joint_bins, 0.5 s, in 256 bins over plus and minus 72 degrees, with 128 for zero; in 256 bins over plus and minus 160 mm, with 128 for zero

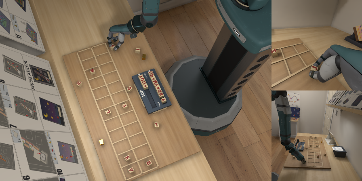R joints 23 66 114 -47 45, 553 -173 37, 43 28 -86, 54 -84 0, 5, tips 15 31 124, 16 59 125, 6 44 71. Torso joints 779. Base. Camera 753 526 1206, -17 -35 -92, -92 38 2

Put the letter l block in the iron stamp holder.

128 133 129 114 142 26 128 123 128 128 132 129 128 128 128 128 128 128 128
